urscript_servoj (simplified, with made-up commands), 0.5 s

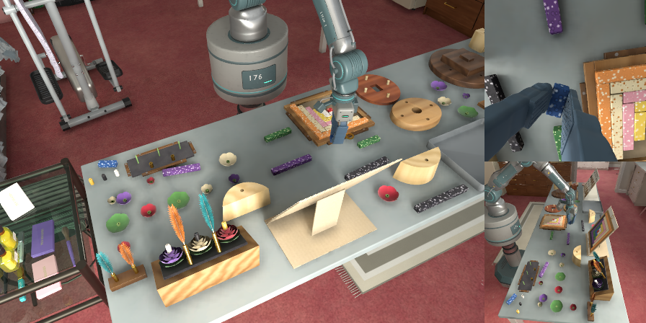R joints -10 47 90 -2 42 -61, 637 87 65, 2 0 -100, -96 29 -2, 18. Torso joints 161. Base. Camera 1384 -395 860, -67 15 -73, 27 96 -5
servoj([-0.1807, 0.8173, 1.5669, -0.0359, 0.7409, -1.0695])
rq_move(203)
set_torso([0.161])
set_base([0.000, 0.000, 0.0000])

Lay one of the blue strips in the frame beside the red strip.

servoj([-0.2742, 0.6230, 1.9685, -0.0341, 0.5443, -1.2156])
rq_move(220)
set_base([0.000, 0.000, -0.0001])
